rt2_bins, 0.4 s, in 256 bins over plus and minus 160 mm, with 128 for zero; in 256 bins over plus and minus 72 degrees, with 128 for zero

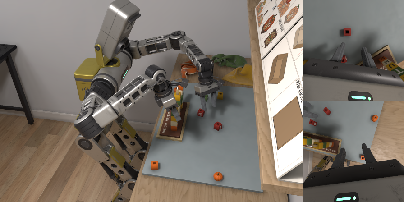R 409 -276 275, 34 16 -93, 42 -91 0, 47. L 531 -21 138, 19 -19 -96, -74 -67 -1, 47. Base. Camera 549 -1208 1027, -20 78 -59, 97 22 -4

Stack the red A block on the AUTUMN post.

0 128 128 128 128 128 128 146 159 126 90 123 125 147 147 128 128 128
